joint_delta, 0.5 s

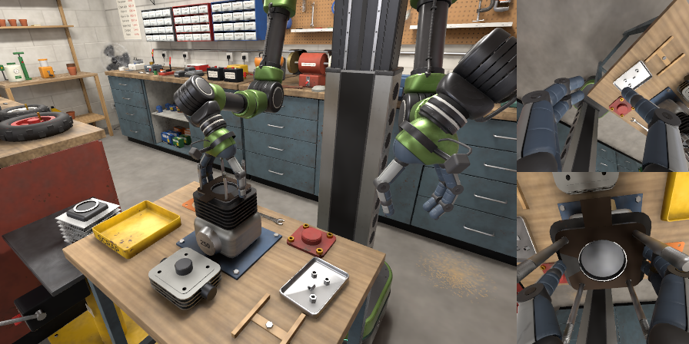R joints -6 15 93 40 -99 106, 549 -99 183, 0 0 -100, -1 -100 0, 107, tips 0 -63 146, 12 61 147, -12 61 147. L joints 22 15 107 41 -106 121, 538 334 266, 0 0 -100, 59 -81 0, 54, tips 0 36 146, 12 -35 146, -12 -34 146. Torso joints 709. Base. Camera 1027 395 549, -70 -56 -44, -61 79 -4

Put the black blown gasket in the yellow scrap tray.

R499518557510444550485t500517502i500486502m500486502 L500500501500500500499t500499500i500500500m500500500 B500500500
